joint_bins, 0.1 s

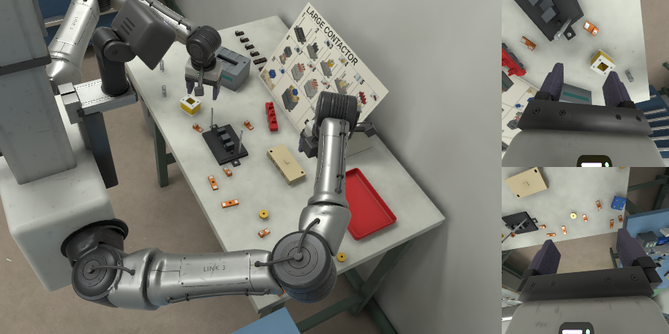R joints 114 34 -96 89 110 -98 56, 547 -168 303, 0 0 -100, 0 -100 0, 94. L joints 114 57 -117 116 99 -78 -76, 463 287 137, 1 -1 -100, -76 65 -1, 66. Torso joints 231. Base. Camera 40 -660 1188, 33 49 -81, 89 -45 9

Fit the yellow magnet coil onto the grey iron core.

128 128 128 128 128 128 128 255 122 135 126 127 121 131 102 179 129 128 128 128
